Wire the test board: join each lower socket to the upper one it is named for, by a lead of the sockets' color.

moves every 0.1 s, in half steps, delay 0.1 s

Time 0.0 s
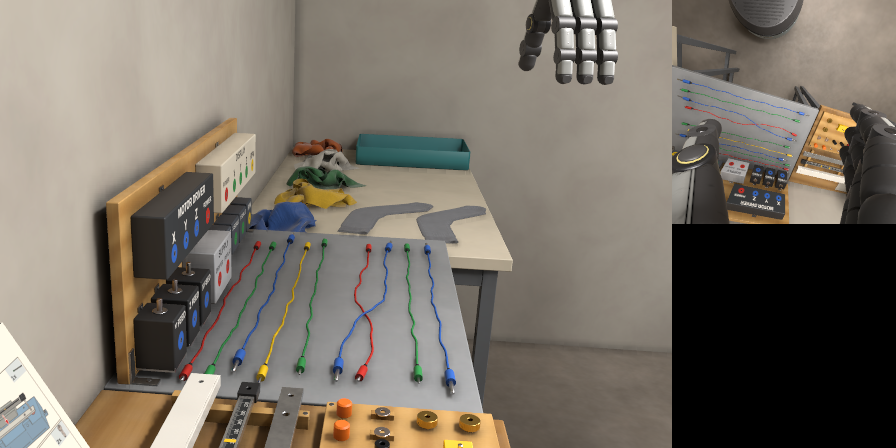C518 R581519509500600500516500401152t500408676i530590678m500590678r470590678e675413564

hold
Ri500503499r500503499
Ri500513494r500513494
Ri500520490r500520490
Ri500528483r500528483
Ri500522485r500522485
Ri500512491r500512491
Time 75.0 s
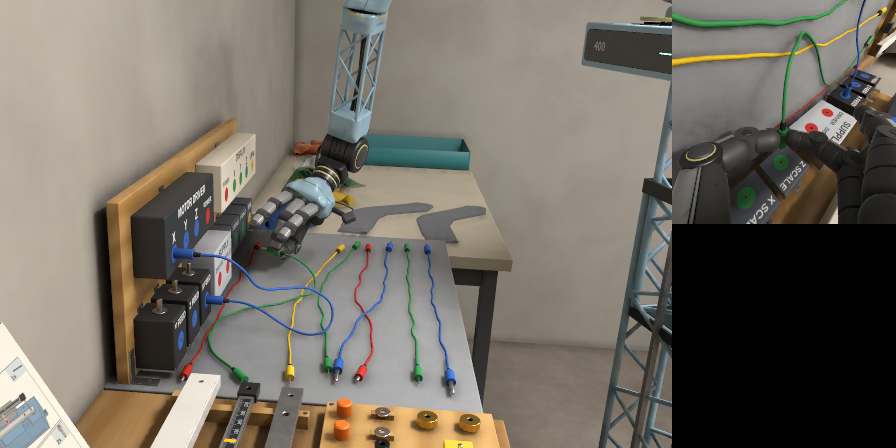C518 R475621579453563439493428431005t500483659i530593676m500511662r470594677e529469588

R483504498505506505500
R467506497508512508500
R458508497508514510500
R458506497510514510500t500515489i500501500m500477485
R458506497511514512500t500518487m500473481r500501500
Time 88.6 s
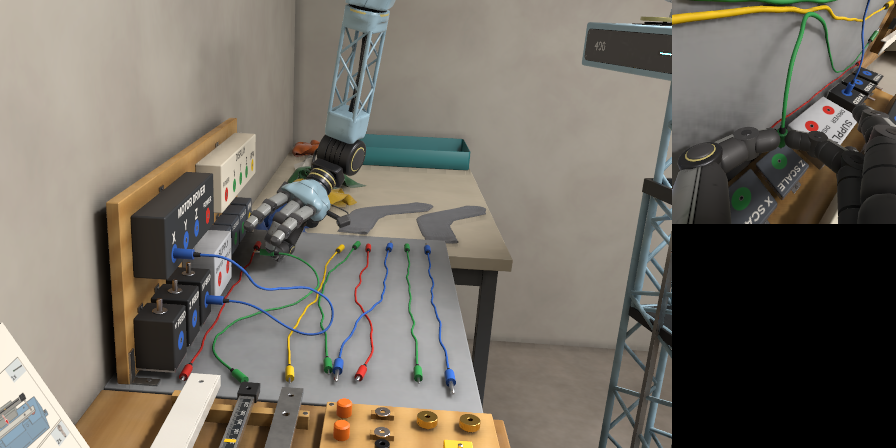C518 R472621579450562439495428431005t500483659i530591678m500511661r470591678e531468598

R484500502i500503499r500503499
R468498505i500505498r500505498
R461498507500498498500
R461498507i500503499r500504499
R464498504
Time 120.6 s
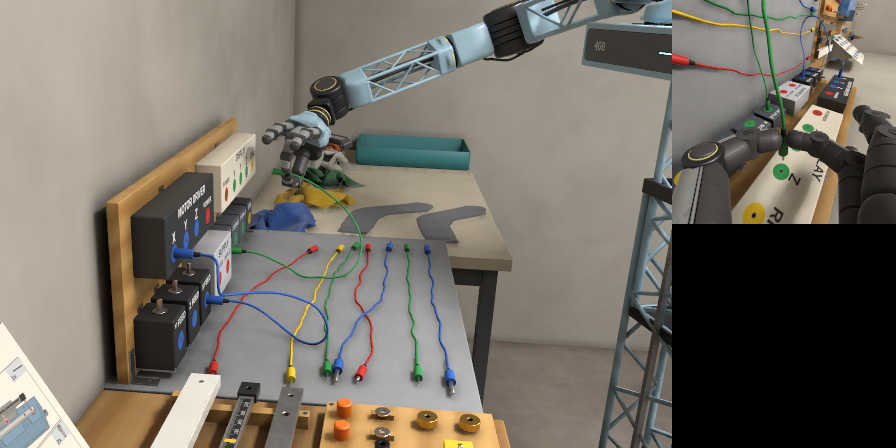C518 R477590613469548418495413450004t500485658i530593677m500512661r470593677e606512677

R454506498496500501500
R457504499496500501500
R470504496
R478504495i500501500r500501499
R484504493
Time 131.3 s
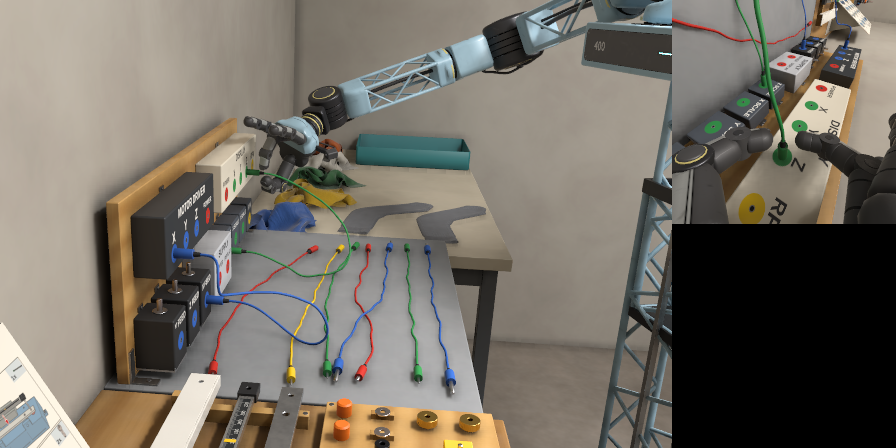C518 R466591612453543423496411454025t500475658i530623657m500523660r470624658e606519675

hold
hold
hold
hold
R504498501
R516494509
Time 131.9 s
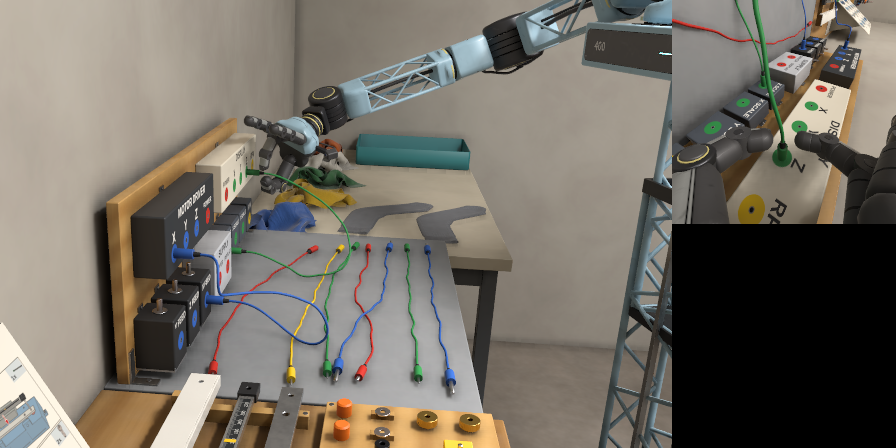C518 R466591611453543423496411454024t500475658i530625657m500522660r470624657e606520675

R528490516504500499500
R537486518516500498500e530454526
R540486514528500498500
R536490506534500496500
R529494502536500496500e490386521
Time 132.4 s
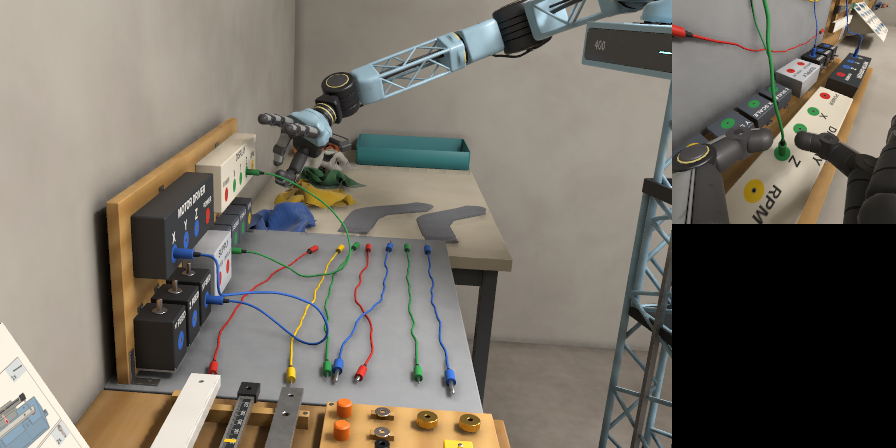C518 R474589615453553430495419442024t500475658i530625657m500522660r470624657e612510680

R522494499534498496500e477390509
R520494500532498495500e467384499
R518496500532500495500
R520498498530500497500
R520496496528498498500
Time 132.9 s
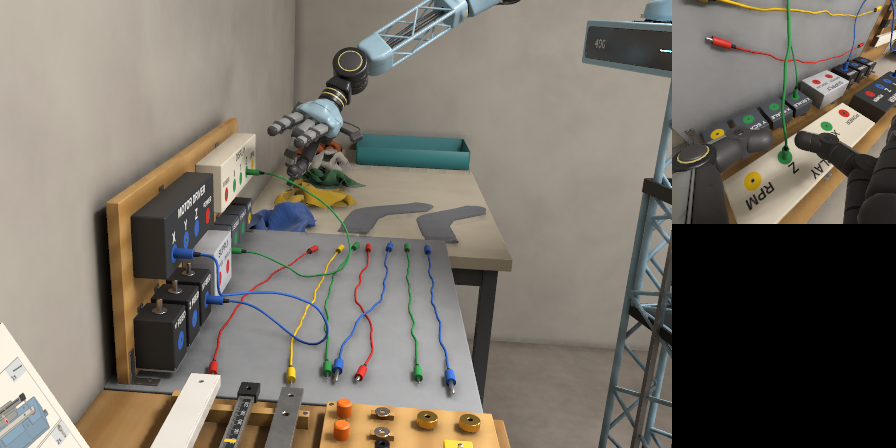C518 R480588616455573449493440420024t500475658i530625657m500522660r470624657e606480682

R521496495528498496500
R523498493526500496500
R524500490526500496500
R528500489524498497500
R533500482520498498500
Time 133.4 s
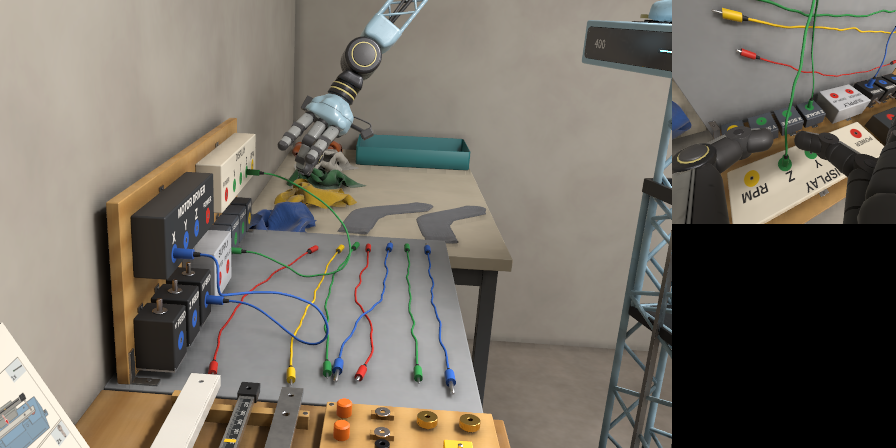C518 R486588615457584467493461408024t500475658i530625657m500522660r470624657e590447669

R538504477516498498500
R540504477516498498500
R550508466514496499500e435432392
R568512448510494500500
R582516434504494501500
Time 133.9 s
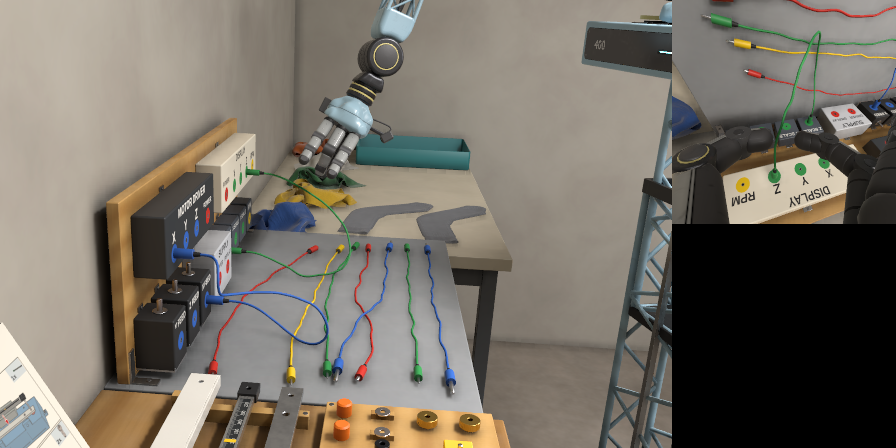C518 R497589608458588478495473404024t500475658i530625657m500522660r470624657e571424644

R577514423502494502500
R565516414502494500500
R548516403500496500500
R534516396498496502500e446508416
R521514393498496502500e449514417
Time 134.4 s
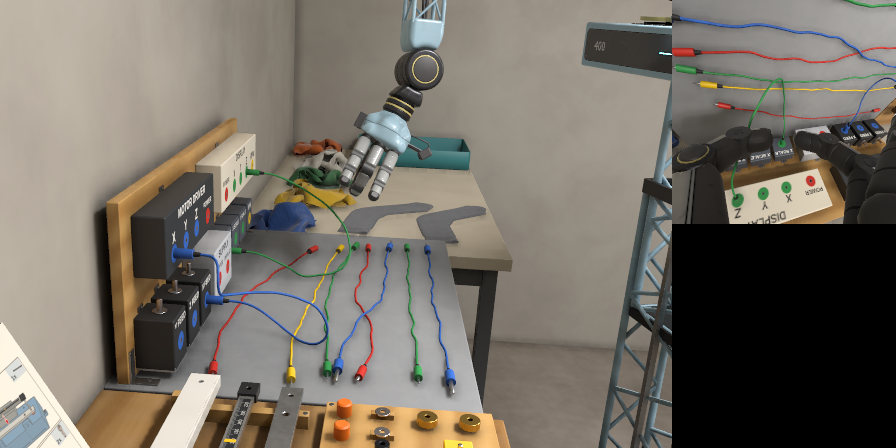C518 R514593586457587476500474403024t500475658i530625657m500522660r470624657e557419620

R506512390498496500500e455514418
R496510390496498501500
R491508389495498503500
R491508389
R489510390496498501500
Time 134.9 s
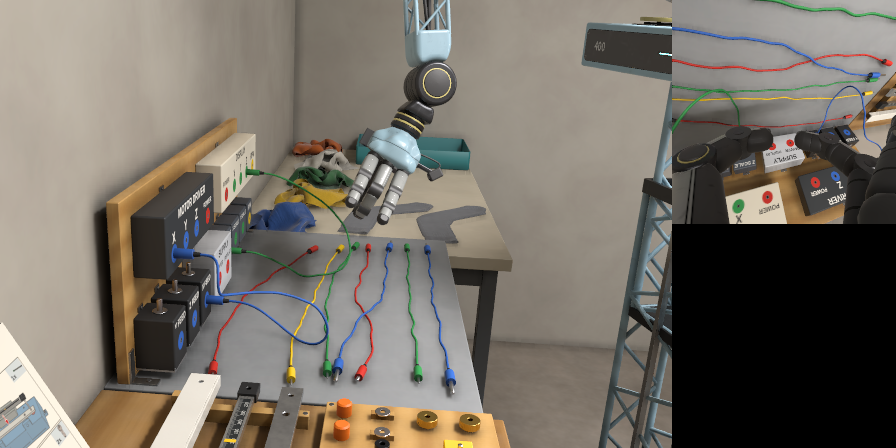C518 R514596557456585473503471404024t500475658i530625657m500522660r470624657e545423599

R489510390494498501500e474520428
R490508394495498503500e478520429
R490506394495498503500e481520424
R489508390495498503500e484520420
R489508390e487520423
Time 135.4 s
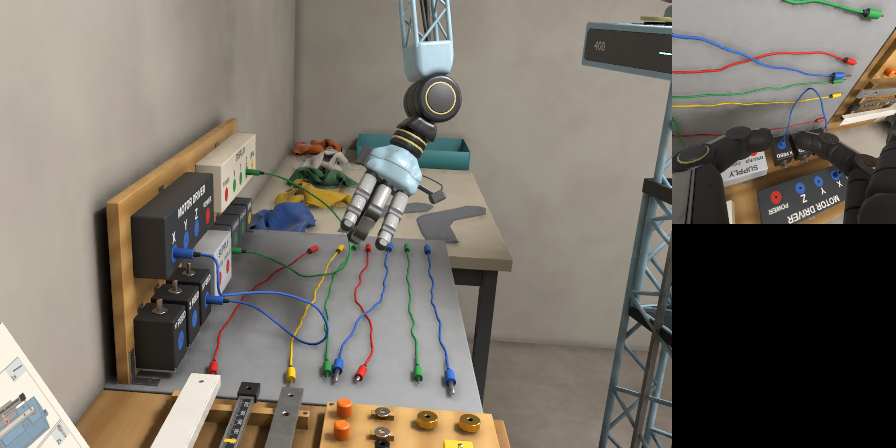C518 R512598528455583468505467406024t500475658i530625657m500522660r470624657e538427577

R490508392497500503500e490520420
R490508394495498503500
R488510392495498503500
R486508392495498503500
R479510398494500501500
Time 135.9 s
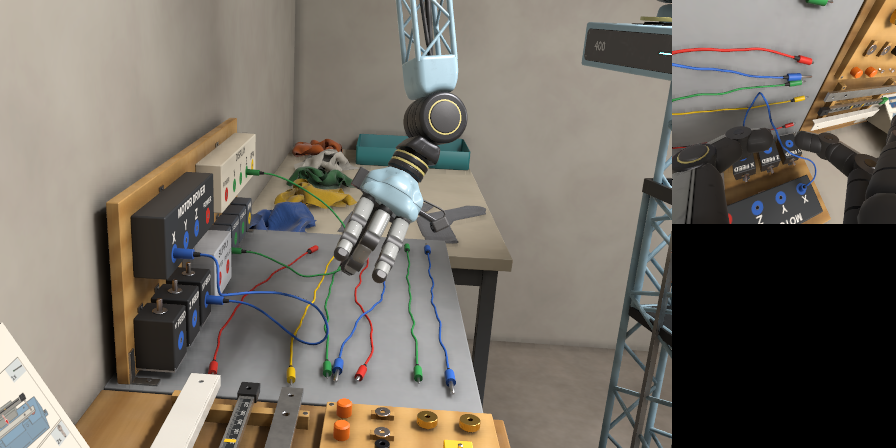C518 R508601498453581465507463407024t500475658i530625657m500522660r470624657e536433555

R470512404494500501500e498528445
R455514418495498503500e494532464
R440516434495498503500e491536479
R427518457494500501500
R419518479
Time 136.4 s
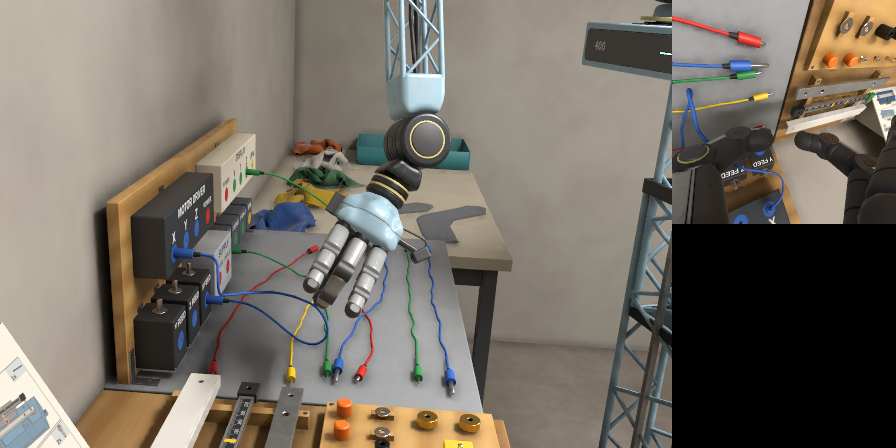C518 R497605476452578461508459409024t500475658i530625657m500522660r470624657e535440542

R418518498496498499500
R418516510496498501500
R418516519496500501500
R420516518496500501500e483544551
R422516518496500499500
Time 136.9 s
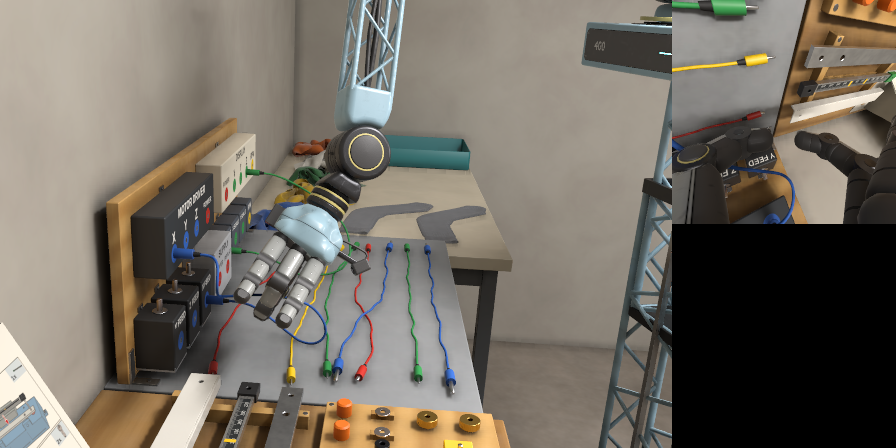C518 R475609476452577458508457410024t500475658i530625657m500522660r470624657e531450547

R426514517
R445510512
R475506506
R495500503498500502500
hold
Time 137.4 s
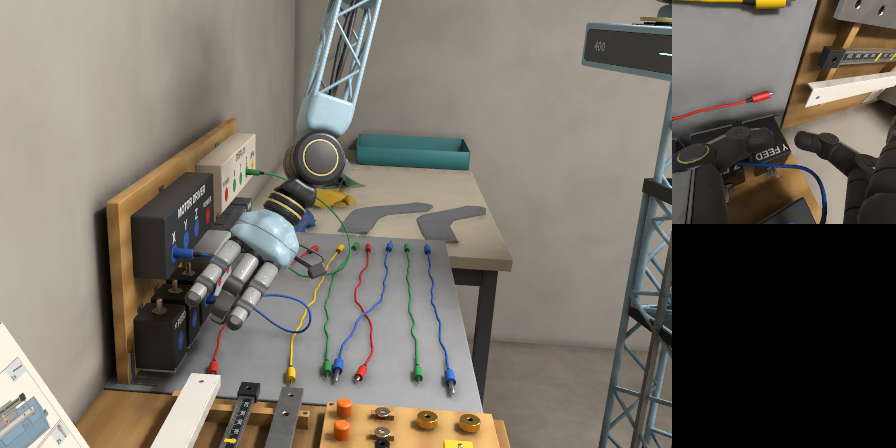C518 R461612479453577457508455411024t500475658i530625657m500522660r470624657e529459555

hold
hold
hold
hold
hold
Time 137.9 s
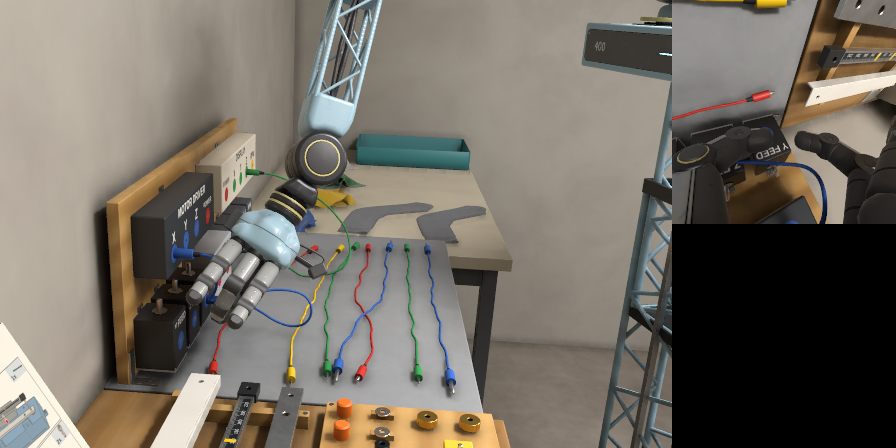C518 R461612479452576457508455411024t500475658i530625657m500522660r470624657e529459556

hold
hold
R485520497
R469540497
R465550498
R471544500
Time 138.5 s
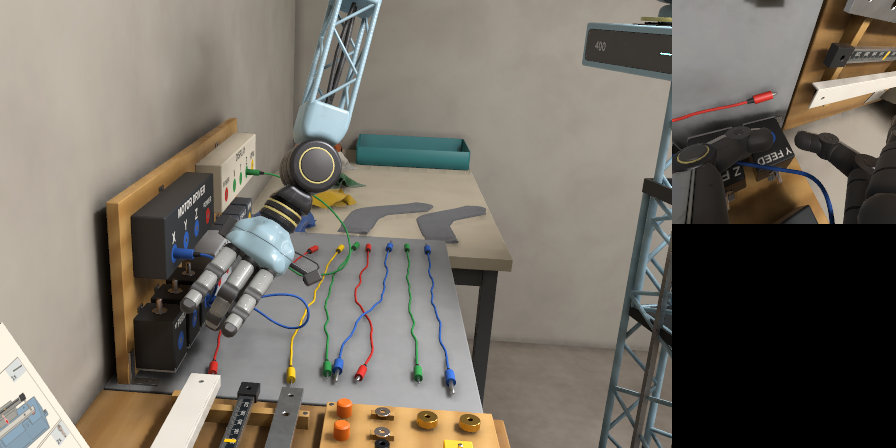C518 R458616479452576457508455411024t500475658i530625657m500522660r470624657e528464556

R484538500
R496534499
R510528498
R522516499
R534508498
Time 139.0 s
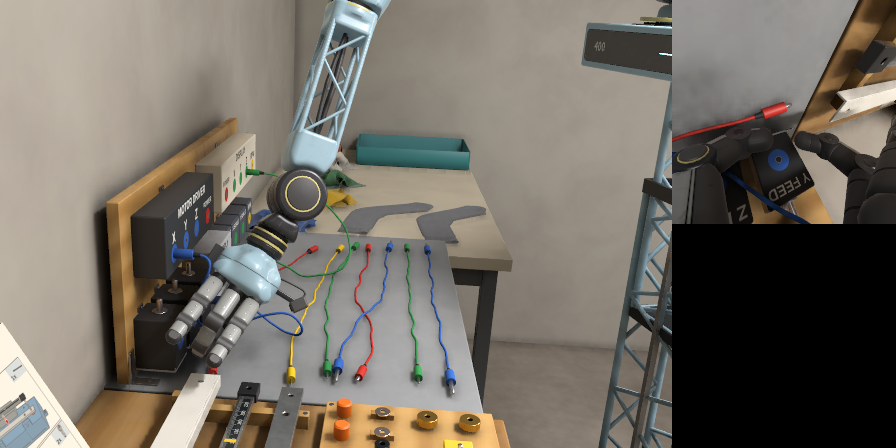C518 R455627478452576457509455411024t500475658i530625657m500522660r470624657e527475555

R542502497
R546500496e501486494
R546500496e501486496
R547500498e501488496
R543498499
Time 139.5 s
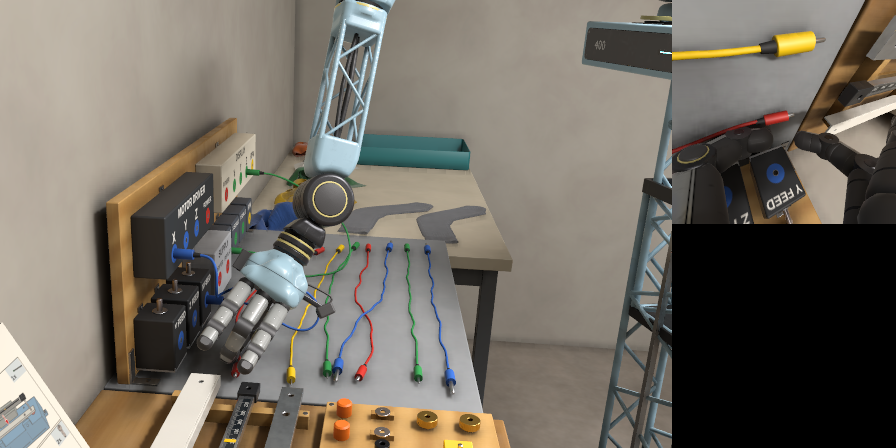C518 R466627478452576456509455411024t500475658i530625657m500522660r470624657e527472554

R526484498
R510470498500498498500
R500470500503486497500
R497476505508472498500
R498486509510464498500
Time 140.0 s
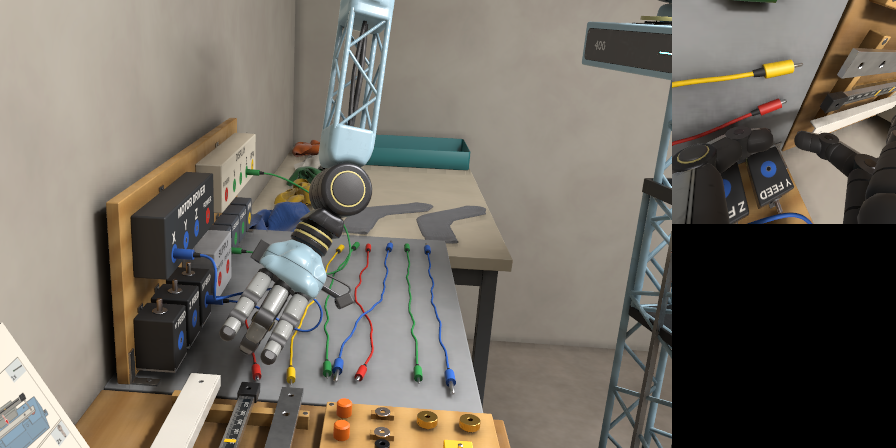C518 R472623477454577455512455411024t500475658i530625657m500522660r470624657e528466554

R499490506510464498500
R501494506510464498500
R501496506510462498500
R499496506510462498500
R502496508510464500500
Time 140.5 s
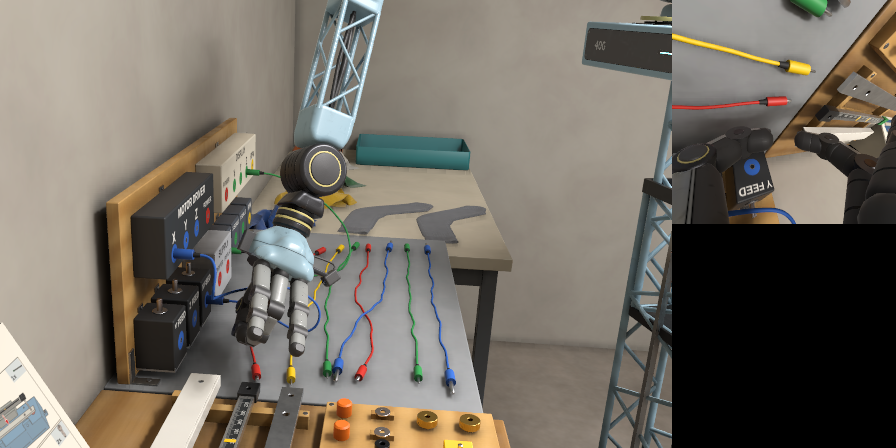C518 R473621479471582451540464416024t500475658i530625657m500522660r470624657e527467566

R503496505510464500500
R503496503511462502500
R501498506511462502500
R501498506509464502500e500524518
R501498504509464502500
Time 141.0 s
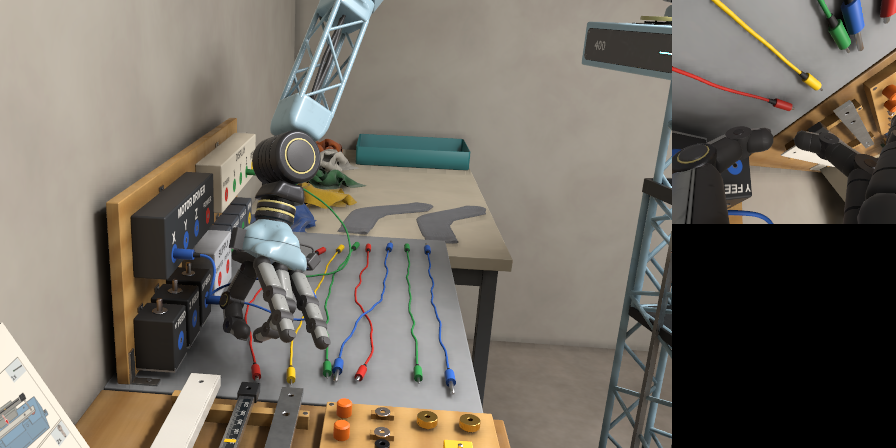C518 R473620481487587453567472431024t500475658i530625657m500522660r470624657e527474576

R503496503509464504500
R501498506510464506500
R501498506510464506500
R503498505510464506500
R503496505510464506500
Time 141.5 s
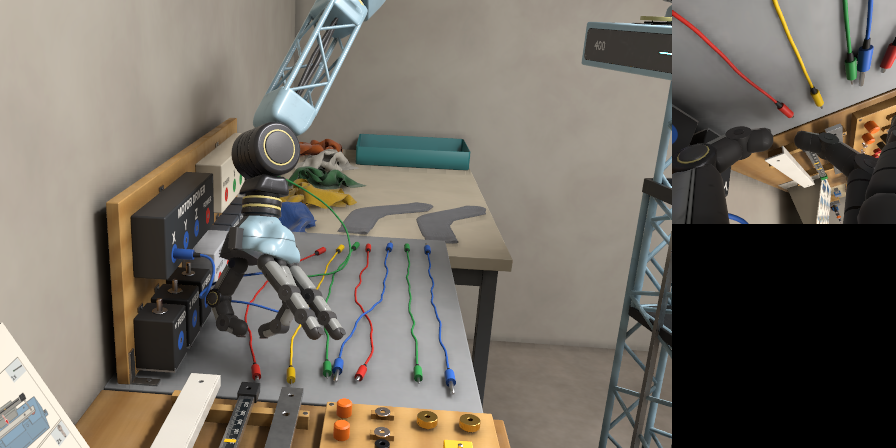C518 R474620482499591458588481456024t500475658i530625657m500522660r470624657e527478578

R503498505510464506500
R501498506508464508500
R503498505506464509500
R501498506506464509500
R501498506506464509500
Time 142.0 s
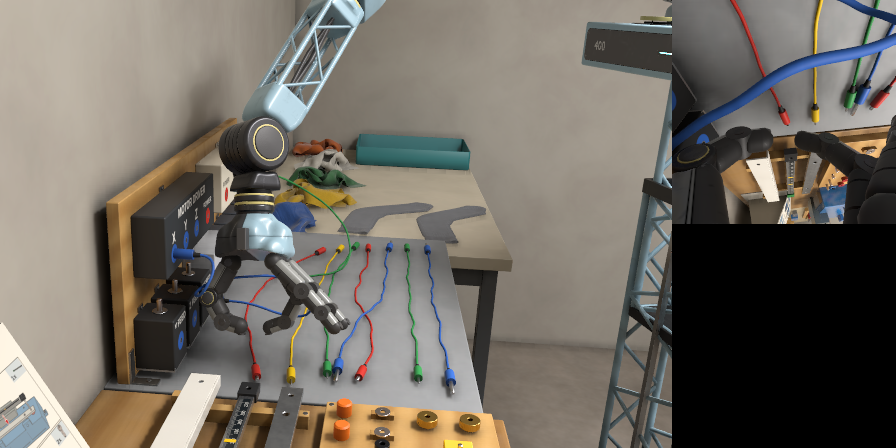C518 R475619484506594466599489487024t500475658i530625657m500522660r470624657e527480577

R503498505507464511500
R505498505507464511500
R503496505504468509500
R500498502501480506500
hold
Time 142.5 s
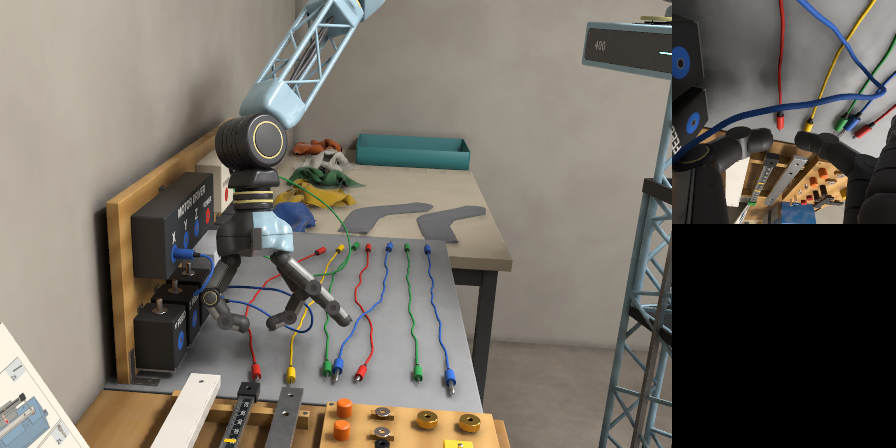C518 R476618486507596473598498520024t500475658i530625657m500522660r470624657e527480575

hold
hold
hold
hold
R502524489500504500500e500520490
R503546479500506500500e498538474
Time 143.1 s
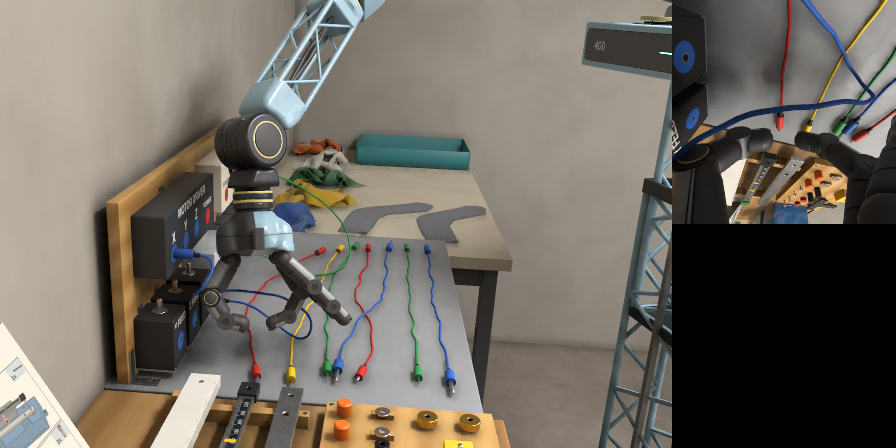C518 R476619486507596473597499522024t500475658i530625657m500522660r470624657e527480575

R505558478500506500500e500542471
R500550484500506502500e501536475
R504542491e500536484
R502530498
R500518500
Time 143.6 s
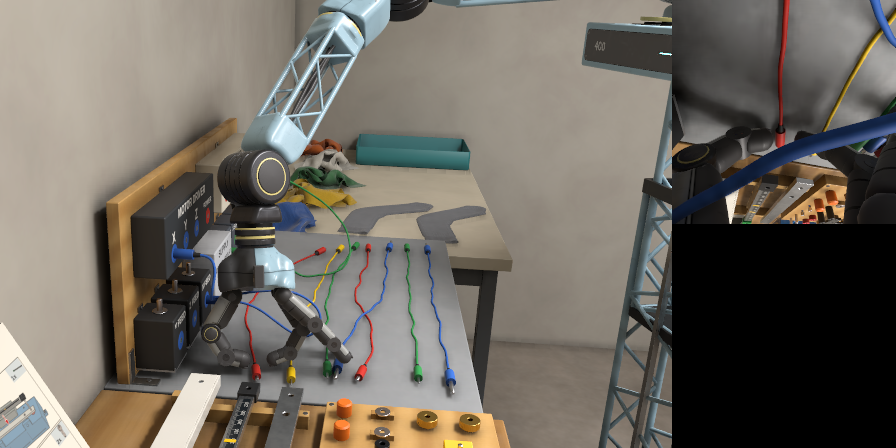C518 R477632481506596473598499518024t500475658i530625656m500522660r470624657e527490570

hold
Ri500497502
Ri500497503
Rt500501500m500498500
R500506502t500505500i500497502m500495500
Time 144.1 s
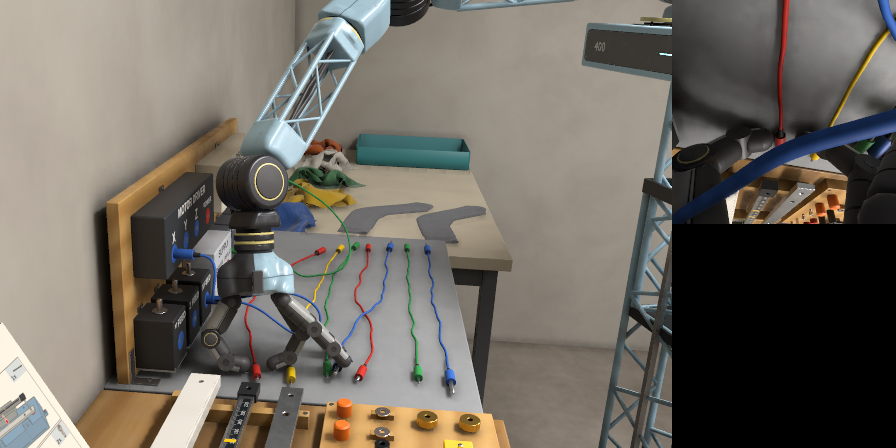C518 R476633481507596473598498518023t500476658i530627655m500522660r470625657e527492569

R502510502
R502510502m500495500
Rt500503500i500499501m500495500
Rt500503500m500495500
Rm500495500
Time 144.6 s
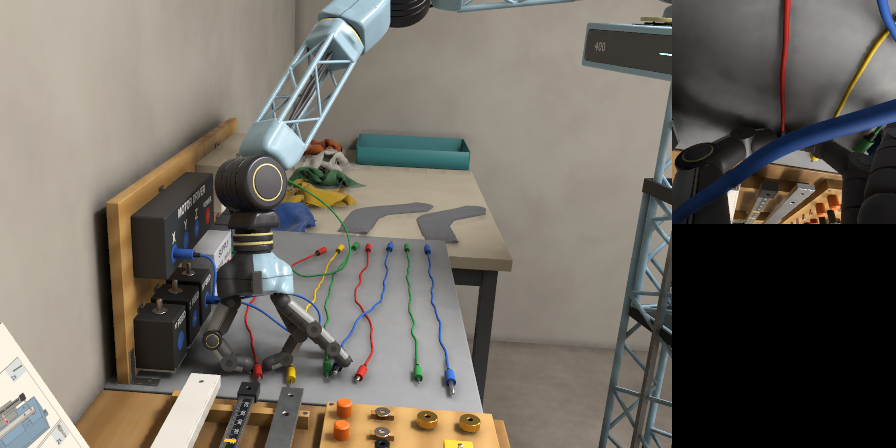C518 R476633481507596474598497518011t500481657i530626656m500515660r470625657e527492569

Rt500503500m500495500
Rt500503499m500494497r500499501
Rt500512493i500496504m500480487r500494505
R500506500t500520487i500492507m500468475r500493506
R500490502t500523485i500489509m500466472r500493506
